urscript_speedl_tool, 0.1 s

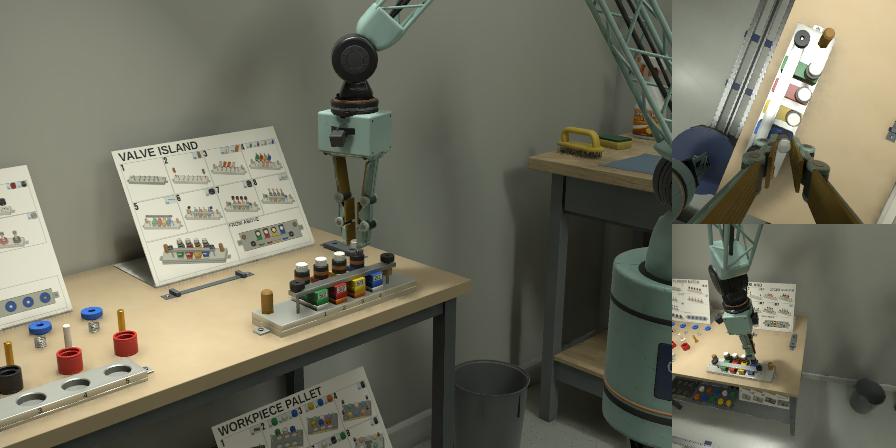R 30 494 1600, 0 100 0, -82 0 57, 21. Base. Camera 621, -1 28 96, 100 2 0

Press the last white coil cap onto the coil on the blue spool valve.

speedl(in_tool([0.000, 0.000, 0.000, 0.00, 0.00, 0.00]), a=5)
rq_move(255)
set_base([0.000, 0.000, 0.00])
